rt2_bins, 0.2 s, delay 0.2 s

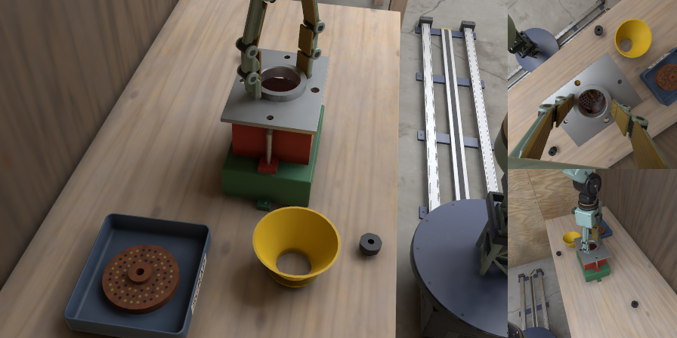R 640 276 1030, 0 0 -100, 71 70 0, 93. Camera 543 1009 1555, 13 -69 -72, -98 -19 1

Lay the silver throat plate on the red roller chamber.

0 128 128 119 128 128 128 143
